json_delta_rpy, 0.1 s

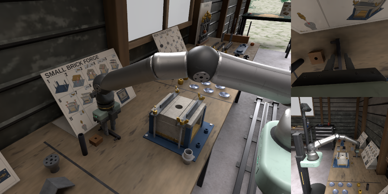R 696 229 21, 0 0 -100, -9 -100 0, 31. Base. Camera 243 661 556, 45 -73 -52, -85 -53 0

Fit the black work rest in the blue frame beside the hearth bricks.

{"arm": {"position": {"x": 0.3, "y": 0.0, "z": -2.4}}}
